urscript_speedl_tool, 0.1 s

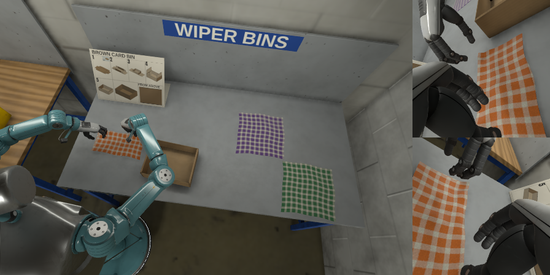R -356 1070 552, 2 100 -2, -80 3 60, 37, tips 15 21 124, 21 73 125, 4 73 125. L -531 1070 522, -3 100 -2, -95 -4 -31, 37, tips 15 -21 124, 21 -73 125, 4 -73 125. Base. Camera 1978, 4 90 44, 100 -5 0

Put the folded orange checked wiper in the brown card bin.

speedl(in_tool([0.013, 0.012, 0.001, 0.00, 0.00, -0.05]), a=5) # right
rq_move(157) # right
set_thumb([0.000, 0.000, 0.000]) # right
set_index([0.000, 0.000, 0.000]) # right
set_middle([0.000, 0.000, 0.000]) # right
speedl(in_tool([0.015, -0.005, -0.001, 0.00, 0.00, 0.09]), a=5) # left
rq_move(157) # left
set_thumb([0.000, 0.000, 0.000]) # left
set_index([0.000, 0.000, 0.000]) # left
set_middle([0.000, 0.000, 0.000]) # left
set_base([0.000, 0.000, 0.00])
